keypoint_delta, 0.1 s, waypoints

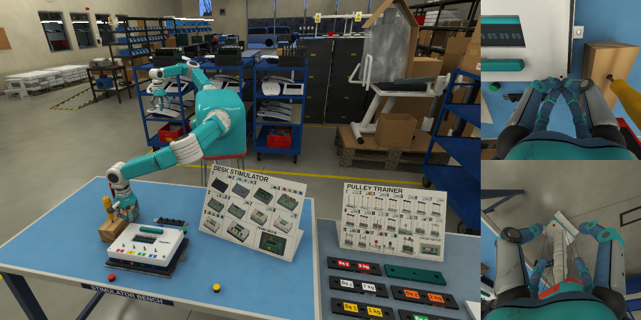R -536 478 1739, 1 100 0, 99 -1 15, 72, tips 0 -43 123, 43 0 123, 0 43 123, -43 0 123. L -472 700 865, -1 100 1, -84 0 -54, 6, tips 0 10 123, 9 0 124, 0 -9 123, -10 0 124. Base. Camera 800, -1 45 89, 100 2 0

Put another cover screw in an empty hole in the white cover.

R500500501504500499495500497t500500499i500500499m500502500r500500500 L499505498505501502496501496t500497499i495501498m500505497r505501498 B501500501
